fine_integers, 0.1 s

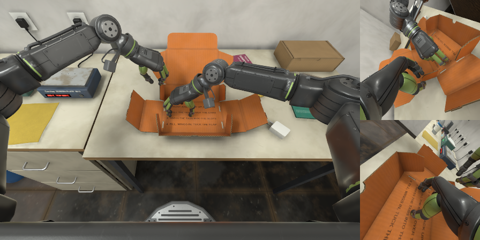R 475 0 17, 1 0 -100, 8 100 0, 65, tips 15 7 124, 24 87 125, 6 87 125, -10 41 63, -22 39 56. L 553 92 113, 19 -1 -98, 1 100 -1, 16, tips 15 -32 123, 24 -64 125, 6 -63 125, -10 -40 65, -21 -39 59. Base. Head 0 55. Camera 92 0 519, 57 0 -82, 0 -100 0
47524,-50,1680,1312,31327,-12,6512,1519,716,12431,2403,8727,12513,645,8729,12461,-960,4073,6269,-2154,3939,5644,55344,9214,11338,76,29520,-108,1635,1543,-3228,12348,2357,-6440,12471,646,-6286,12472,-983,-4015,6491,-2115,-3904,5892,0,0,0,8,9604

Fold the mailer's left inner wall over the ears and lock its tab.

47271,-543,-203,1297,31405,-412,6780,1511,527,12421,2391,8770,12610,638,8839,12562,-965,4091,6329,-2059,3901,5708,55527,7830,9739,72,29519,-115,1258,1478,-3351,12494,2358,-6088,12548,612,-6015,12535,-984,-4019,6647,-2145,-3909,5959,4,12,-4,-9,9578
